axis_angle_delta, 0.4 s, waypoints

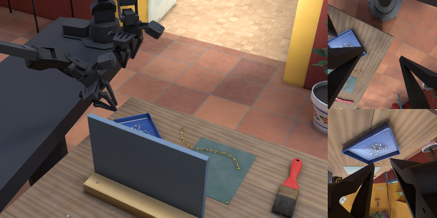R 352 -70 96, 62 21 -76, -38 93 -5, 30. L 342 78 170, -1 -3 -100, 1 100 -3, 66. Camera 838 -1015 850, -26 76 -59, 94 33 0

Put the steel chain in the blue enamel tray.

right position: -1.2 -0.5 1.6; rotation: 0.77 -0.64 -0.05 0.1; gripper: 3.0
left position: 0.0 0.0 0.0; rotation: 0.75 0.65 -0.11 0.1
